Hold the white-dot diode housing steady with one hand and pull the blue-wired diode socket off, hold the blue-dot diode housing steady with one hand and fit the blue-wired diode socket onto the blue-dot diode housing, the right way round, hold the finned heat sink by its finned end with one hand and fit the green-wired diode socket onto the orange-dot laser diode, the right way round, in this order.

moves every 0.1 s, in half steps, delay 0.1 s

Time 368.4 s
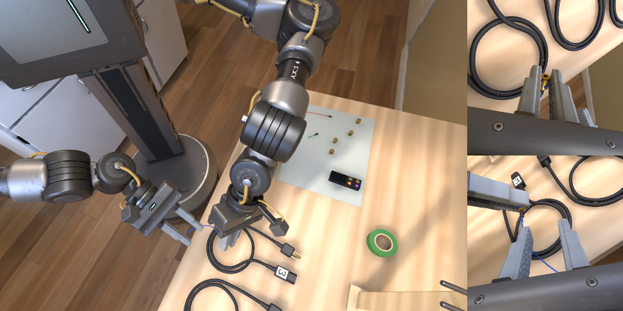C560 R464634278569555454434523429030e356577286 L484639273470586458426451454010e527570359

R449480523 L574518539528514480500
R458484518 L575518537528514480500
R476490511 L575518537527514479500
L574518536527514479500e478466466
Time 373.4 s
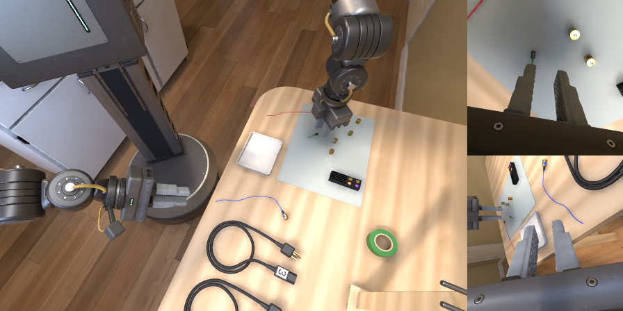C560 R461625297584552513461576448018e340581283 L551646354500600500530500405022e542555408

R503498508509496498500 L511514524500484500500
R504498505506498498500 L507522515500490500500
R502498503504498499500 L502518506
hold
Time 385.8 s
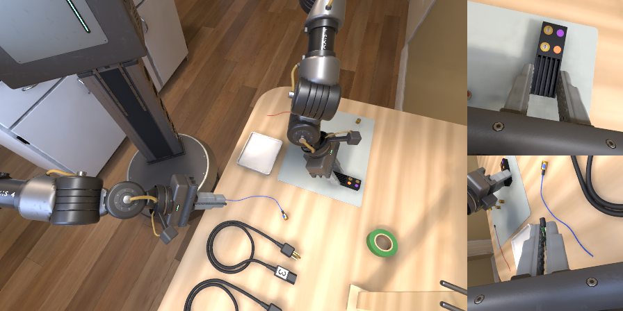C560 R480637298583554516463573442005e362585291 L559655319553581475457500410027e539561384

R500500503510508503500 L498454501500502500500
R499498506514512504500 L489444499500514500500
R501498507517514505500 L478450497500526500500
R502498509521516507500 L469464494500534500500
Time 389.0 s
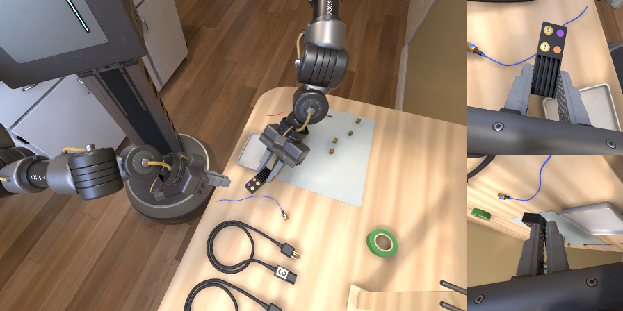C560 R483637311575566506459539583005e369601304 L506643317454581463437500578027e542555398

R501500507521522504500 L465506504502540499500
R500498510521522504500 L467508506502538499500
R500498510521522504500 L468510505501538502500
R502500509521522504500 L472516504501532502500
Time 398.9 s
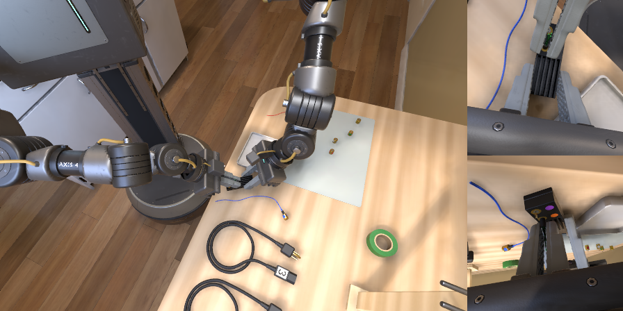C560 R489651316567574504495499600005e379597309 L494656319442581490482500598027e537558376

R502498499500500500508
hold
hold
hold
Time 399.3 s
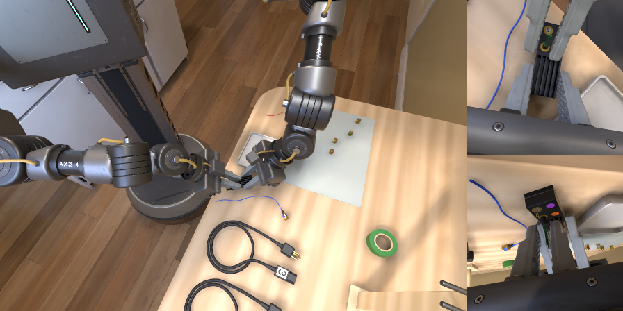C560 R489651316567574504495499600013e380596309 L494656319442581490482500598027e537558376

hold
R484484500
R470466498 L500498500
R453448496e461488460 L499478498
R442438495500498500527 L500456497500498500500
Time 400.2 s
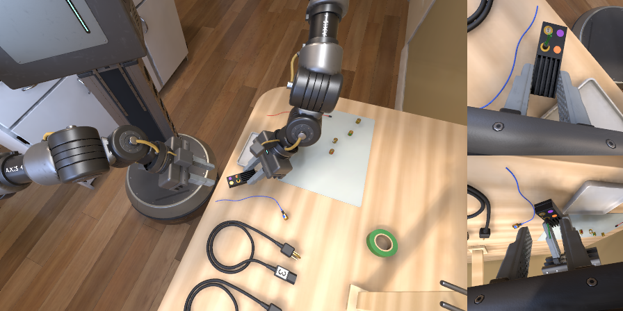C560 R472632314568574504495500600039e367593297 L496645318444581483470500595027e539554383

R457454494 L533492494500460500500
R465464494 L533494494500460500500
R480480498 L533494494498462501500
L533496497498462501500
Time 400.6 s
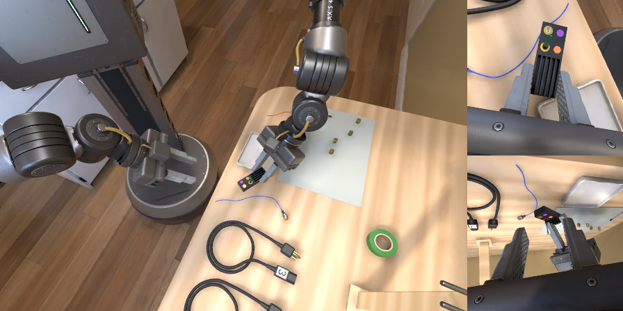C560 R464623313568574504495500600040e361589292 L503643317451581468445500583027e541555393

L536498497500460500500
L536498497500460500500
L535498496500460500500
L533498497500460500500
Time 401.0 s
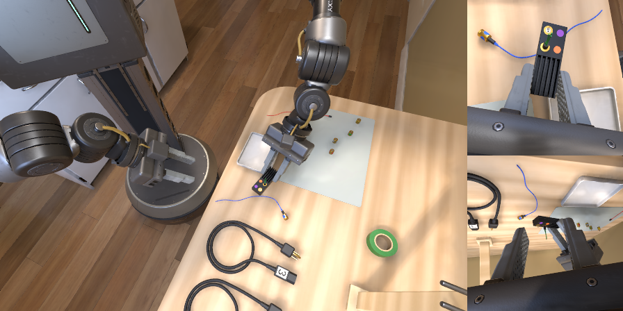C560 R463623313567574504494499600040e360588292 L511643316462581455423499564027e542556402

R498498501 L535496496499460498500
L536498497499460498500
L536500500500462500500
L536500500500462500500
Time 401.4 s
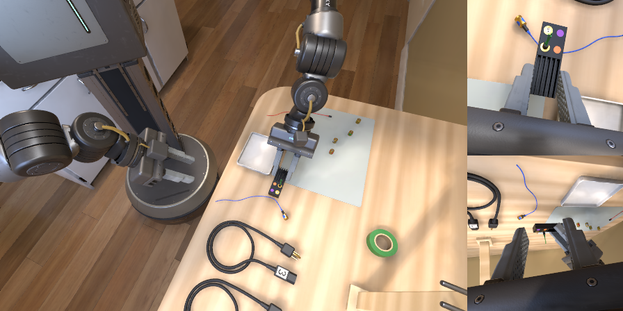C560 R463623313567574504494499600040e360588292 L518643316477581446408500539027e542557407

L534498498500460500500e501494512
L534498498500460500500
L537498499500462500500
L537500501500460500500
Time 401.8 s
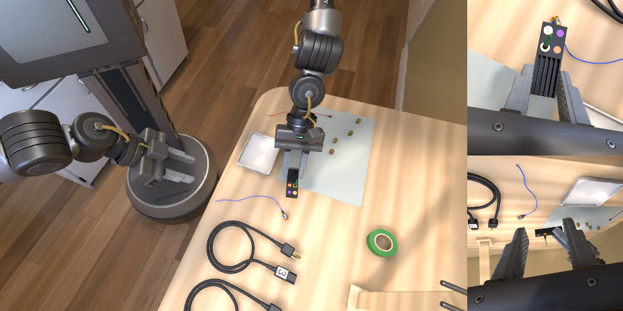C560 R463623313567574504494499600040e360588292 L526643315492581442401499512027e542556410

L537498501499460498500
L536498500499460498500
L536500500500462500500
L537500501500460500500
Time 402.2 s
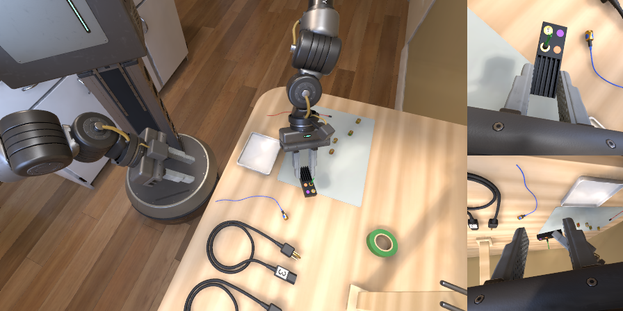C560 R463623313567574504494499600040e360588292 L534642316509581442401499484027e542557410

L535500503502460499500
L535500503502462499500
L535500503500460500500
L535500503500460500500
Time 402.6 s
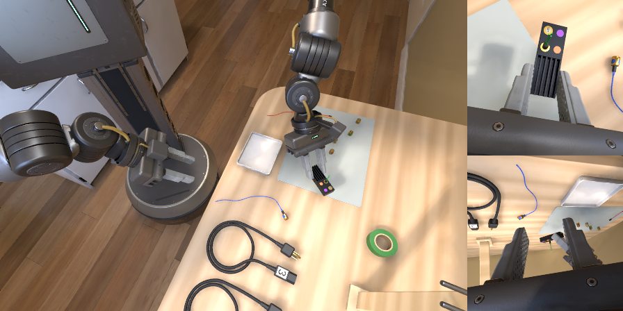C560 R463623313567574504494499600040e360588292 L541643316525581447410500457027e542557407

L535502503500460500500e500496467
L535502503502462499500e496494460
L535504506500460497500e496494457
L535504506499460498500
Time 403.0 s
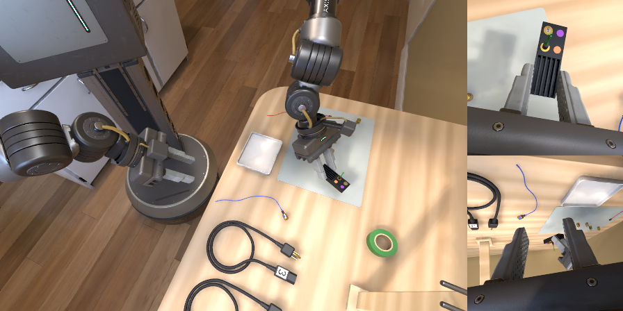C560 R463623313567574504494500600040e360588292 L549643317539581456426500433027e542556400

L532506505500462500500
L531510506500464500500
L528516503502466499500
L524522504502472499500
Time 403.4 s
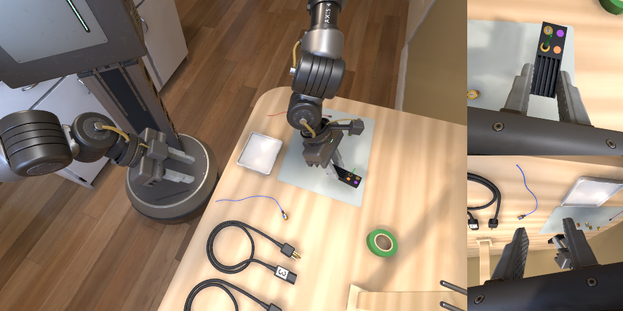C560 R463623313567574504494500600040e360588292 L556645318549581468447499415027e541556392

L515532503500482500500
L507542502500490500500
L501538502
L498528501
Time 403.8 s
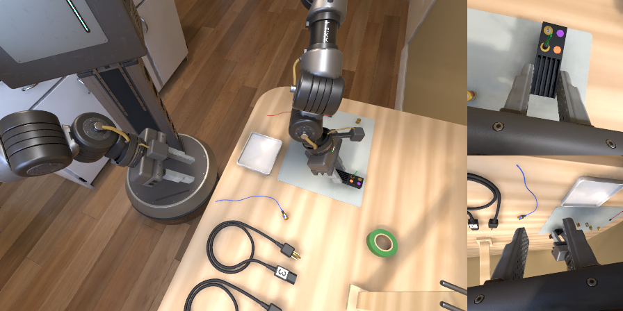C560 R463623313567574504494500600040e360588292 L559653319553581475457500410027e540559386

L498514501
hold
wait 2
L500500500500500500515
hold
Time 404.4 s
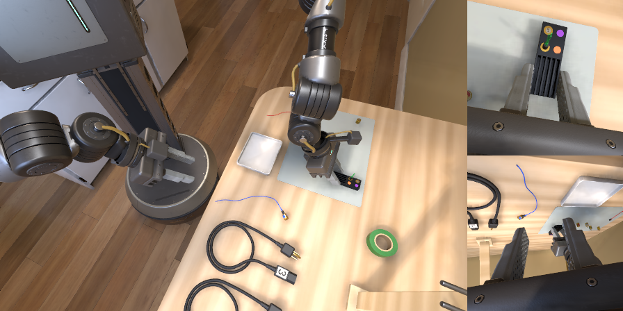C560 R463623313567574504494499600040e360588292 L559655319553581475457500410027e539561385

hold
hold
hold
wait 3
L498480501
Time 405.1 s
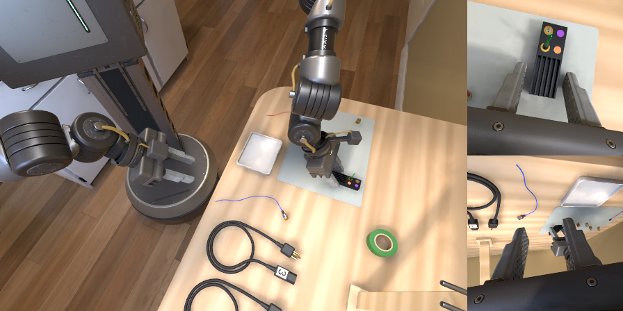C560 R463623313567574504494499600040e360588292 L559655319553581475457500410042e539561385

L494456502
L483434501e505466506
L470428501e499464498
L456436496e498468484
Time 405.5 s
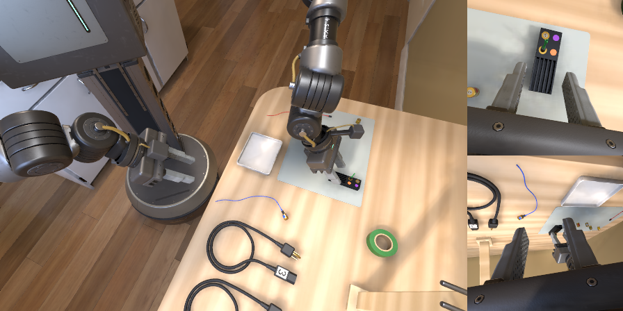C560 R463623313567574504494499600040e360588292 L557648319553581474457499410042e540557386

L445454492
L447468491
L455478492
L472488497
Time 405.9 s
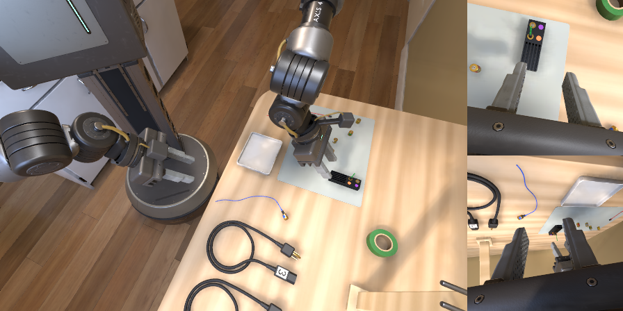C560 R463623313567574504494499600040e361588292 L547637318553581474457499410042e539552382

hold
hold
hold
L500500500
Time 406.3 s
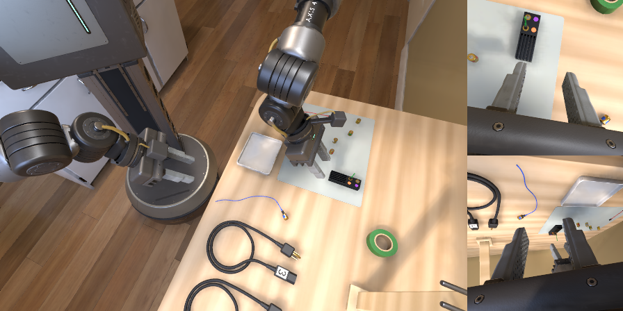C560 R463623313567574504494499600040e361588292 L544635317553581475457500410042e538552379

hold
L500498500
hold
hold
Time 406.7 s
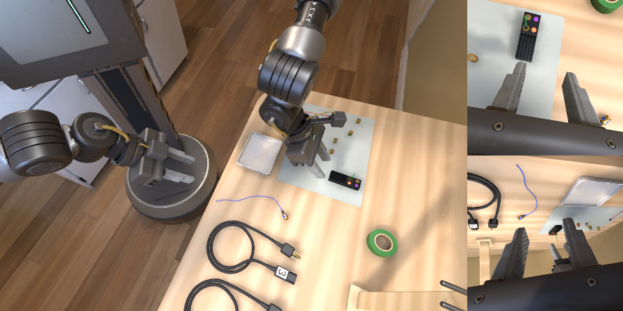C560 R463623313567574504494499600040e361588292 L544635317553581475457500410042e538552379

hold
hold
hold
hold
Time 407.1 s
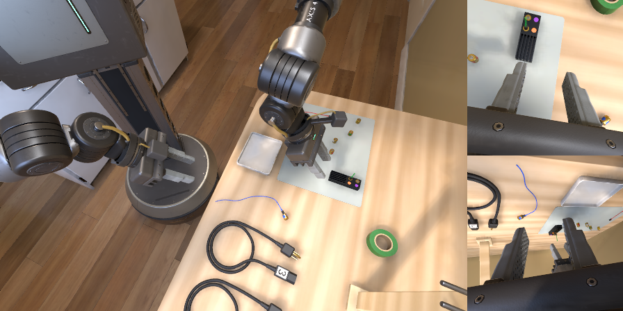C560 R463623313567574504494499600040e361588292 L544635317553581475457500410042e538551379

done
